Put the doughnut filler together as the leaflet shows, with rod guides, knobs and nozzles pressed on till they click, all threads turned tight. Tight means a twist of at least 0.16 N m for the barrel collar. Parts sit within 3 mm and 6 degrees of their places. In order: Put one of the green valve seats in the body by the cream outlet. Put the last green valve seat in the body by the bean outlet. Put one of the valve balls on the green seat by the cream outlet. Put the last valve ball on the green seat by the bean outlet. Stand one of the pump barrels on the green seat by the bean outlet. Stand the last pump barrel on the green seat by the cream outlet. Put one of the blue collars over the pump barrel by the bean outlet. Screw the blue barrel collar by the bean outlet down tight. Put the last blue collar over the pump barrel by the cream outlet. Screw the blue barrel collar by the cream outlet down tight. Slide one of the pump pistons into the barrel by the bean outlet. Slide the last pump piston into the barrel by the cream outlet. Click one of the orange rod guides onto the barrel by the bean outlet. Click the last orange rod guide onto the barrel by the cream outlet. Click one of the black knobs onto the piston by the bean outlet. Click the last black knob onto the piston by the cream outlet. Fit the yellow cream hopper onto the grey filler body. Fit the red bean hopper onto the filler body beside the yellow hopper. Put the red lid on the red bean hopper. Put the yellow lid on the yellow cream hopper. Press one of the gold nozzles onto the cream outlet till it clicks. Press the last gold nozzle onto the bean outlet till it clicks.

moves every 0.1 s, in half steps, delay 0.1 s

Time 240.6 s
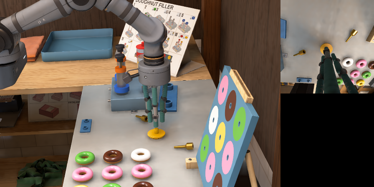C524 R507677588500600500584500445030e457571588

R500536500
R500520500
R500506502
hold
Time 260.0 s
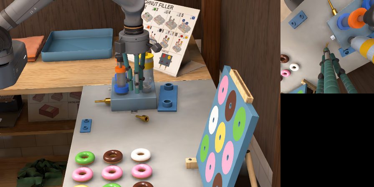C524 R491663621499600500484500599022e442562603

R502566502500502498500
R500554500e482586497
R498530498
R498510500
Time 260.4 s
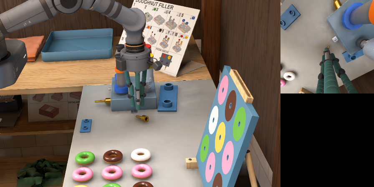C524 R491677621500600500487500599023e441579603

hold
hold
R500518502e502518502
R502536502e502538502
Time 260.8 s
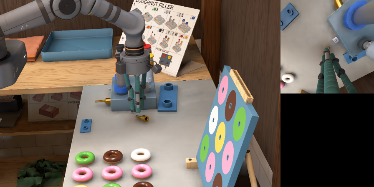C524 R491679621500600500487500599023e440581603

R502542502e500544502
R502536502e500536502
R500522502
hold
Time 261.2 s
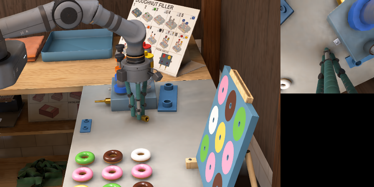C524 R491687621500600500487500599023e440589603

hold
hold
hold
hold
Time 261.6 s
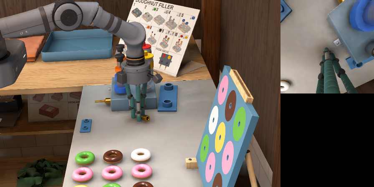C524 R491688621500600500487500599022e440590603

hold
R500500498500500500477
hold
R500500500
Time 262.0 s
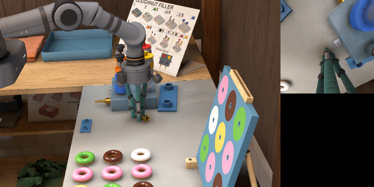C524 R491688621500600500487500599022e440590603

hold
hold
hold
R500498500
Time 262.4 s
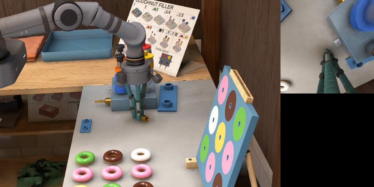C524 R491688621500600500487500599014e440590603

R500478500
R500452500
R498422500
R498402502
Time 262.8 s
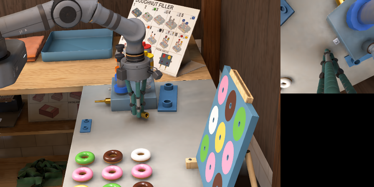C524 R492683621500600500487500599013e439586603

R498394502498498502500
R498390504e490440500
R496392506498498502500e492448502
R494392508498496502500
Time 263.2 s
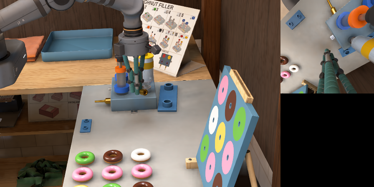C524 R491660622501600500486500599013e436572602

R489392514498492504500
R485400519496490504500
R472422539492484506500
R455450558490474508500
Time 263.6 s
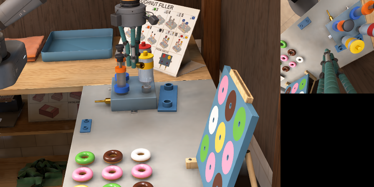C524 R489636624500600499481501598013e434560604

R447476570488468509500
R445494574488466509500
R443500576487466511500
R443500574487466511500
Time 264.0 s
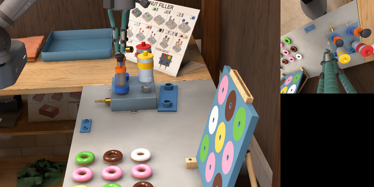C524 R478630638495599489459508591013e431555614

R443500574489466512500
R443500574489468514500
R443500574489468516500
R445500574491468516500
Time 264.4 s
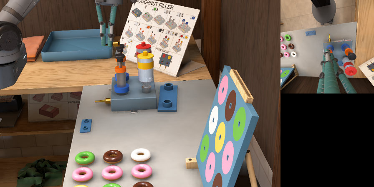C524 R464629655490597479436510576013e430554628

R445506574491468516500
R447516568491470514500
R458550552493476512500
R472584535498484508500
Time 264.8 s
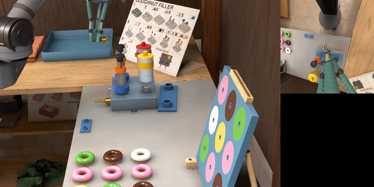C524 R452631671486594468419507558013e431556644

R485602519500492506500e501566524
R491606512502496502500
R496608508502498502500
R498608506
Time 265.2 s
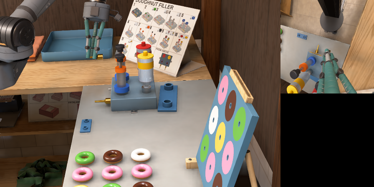C524 R448652676484592464414505550013e431570652

R500608502502500500500
R500606500e502572506
R500588500
R502564500
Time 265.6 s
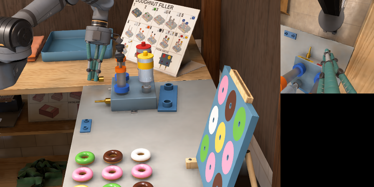C524 R447676677483592464413504549013e433585656

R504534500
R502510500502500498500
hold
hold
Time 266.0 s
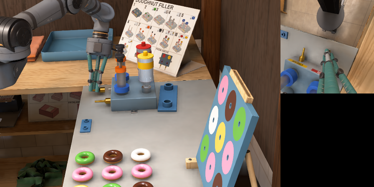C524 R447684677484592465413504549013e433591656

R514498501500502500500
R526498501
R526500501
R522500501
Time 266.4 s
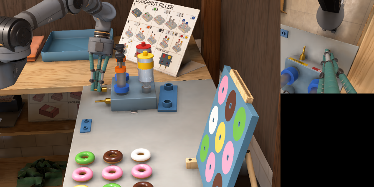C524 R450684677484592465413504550013e435591657

R518498501
R520500501500500498500
R518500501
hold
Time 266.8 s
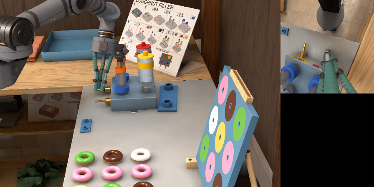C524 R452684677482592465414503550013e437592658

hold
R522500499
R530500499
R536500500
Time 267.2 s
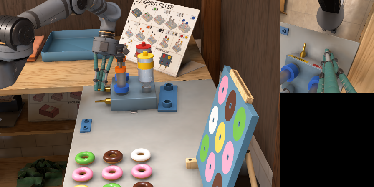C524 R453684677482592465414502551013e438592658

R540500500
hold
hold
R518500499
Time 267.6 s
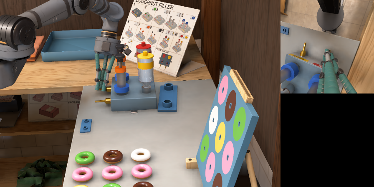C524 R454684678480591464414502551013e440592658

R504500498
R500500498
hold
hold
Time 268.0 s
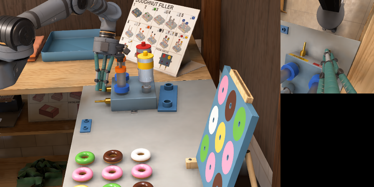C524 R454684677484592465414504550013e438592657

R502500500500500500526
hold
hold
R500500500
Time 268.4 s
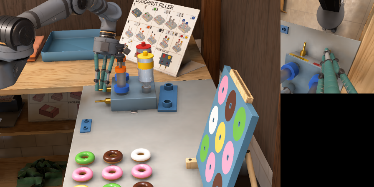C524 R454684677483592465414503550024e438592657

hold
hold
R502498500
R500486506
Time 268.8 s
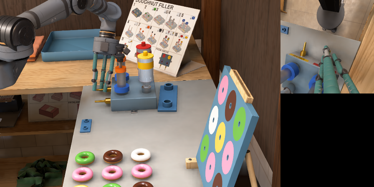C524 R454684677483592465414504550038e438592657

R498472508
R490456504
R480446497
R478456495
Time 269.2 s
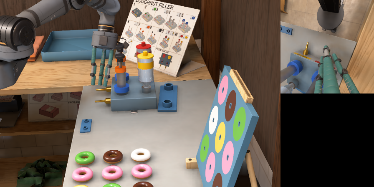C524 R452677678484592465414504550040e437587657

R478476495
R486490497
R496498498
hold
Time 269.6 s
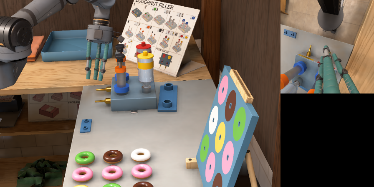C524 R449671677484592465414504550040e433582655

hold
R498480500500500500540
R496456502502500498500
R490432502510500494500e475456471
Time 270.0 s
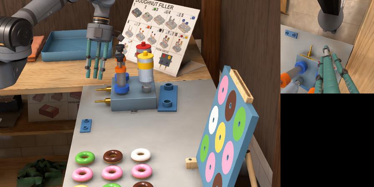C524 R449669677484592465414504550041e433581655

R480418499516500493500
R470418499522500489500
R464432502527500487500
R462446504529500487500
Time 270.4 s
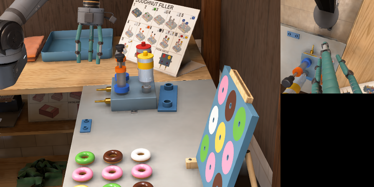C524 R444652677491597479414503551074e424568645

R464456502527500487500
R472470503522500491500
R480482503516502495500
R490492502
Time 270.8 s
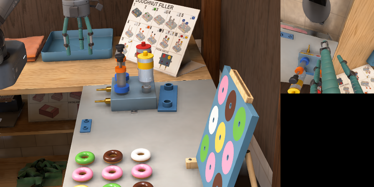C524 R436643678500600498414501551080e408556631

hold
hold
hold
hold
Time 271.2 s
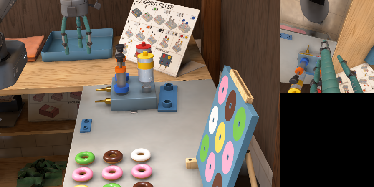C524 R436643678500600500414500551080e406555629

hold
hold
hold
hold
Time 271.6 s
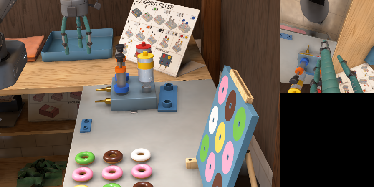C524 R436643678500600500414500551080e406555629

hold
hold
hold
hold
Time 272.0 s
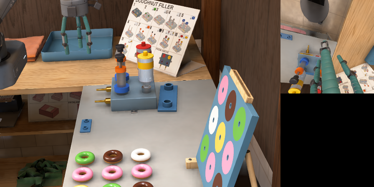C524 R436643678500600500414500551080e406555629

done
